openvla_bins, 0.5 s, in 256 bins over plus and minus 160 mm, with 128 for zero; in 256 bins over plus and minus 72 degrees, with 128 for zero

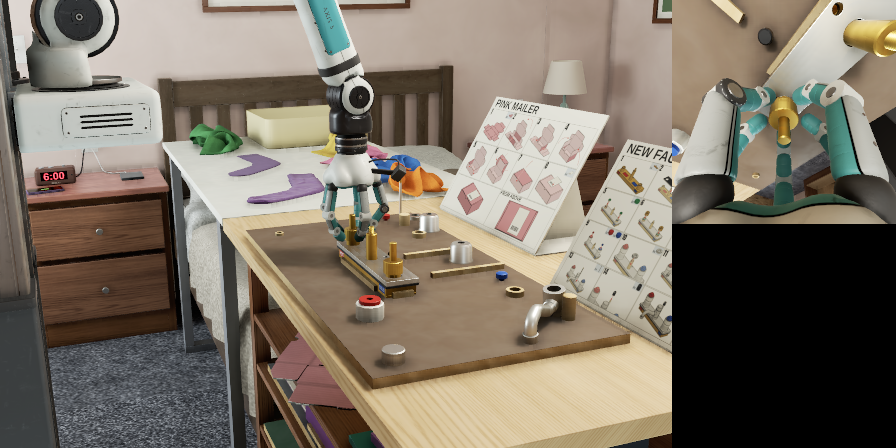R 32 12 1443, 2 97 25, -100 4 -7, 41, tips 0 -28 146, 27 -9 146, 17 23 147, -17 22 146, -27 -9 147. Base. Camera 457, -2 -97 -26

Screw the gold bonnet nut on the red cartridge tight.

128 128 128 129 122 126 62 128 130 128 127 128 128 126 126 128 128 127 128 131 128 128 128 128 128
